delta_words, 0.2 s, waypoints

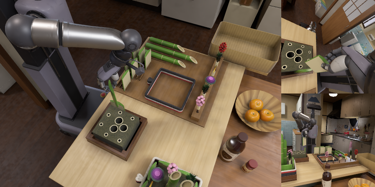R -136 619 449, 0 100 0, -93 0 -36, 6, tips 13 29 104, 20 49 105, 5 48 105, -9 35 47. Base. Camera 851, -4 83 56, 100 4 0

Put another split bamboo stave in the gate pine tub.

R right 1 up 1 near 54 ccw 14 close 6t501512496i499493497m500493497r500500500
